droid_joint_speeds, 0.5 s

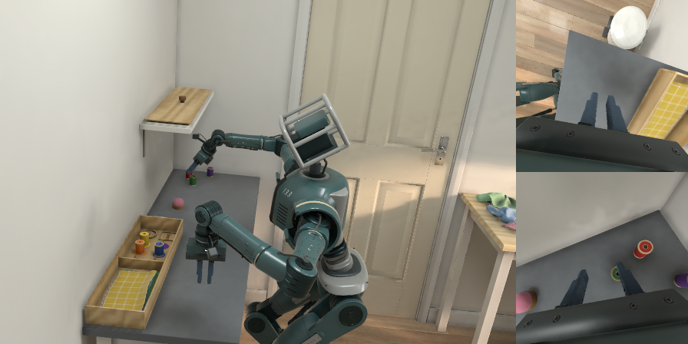R joints 121 87 -119 86 -97 58 15, 500 -592 871, 56 -13 -82, -23 -97 0, 52. L joints 103 78 -85 115 -80 105 -51, 369 366 914, 0 1 -100, 100 1 0, 17. Torso joints 246. Base. Camera 314 1636 1752, -5 -93 -36, -100 2 9

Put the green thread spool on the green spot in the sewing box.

[-0.06, 0.01, 0.00, -0.16, 0.11, -0.08, -0.18, 0.53, 0.00, 0.00, 0.00, 0.00, 0.00, 0.00, 0.00, 0.85, 0.000, 0.000, 0.000, 0.000]
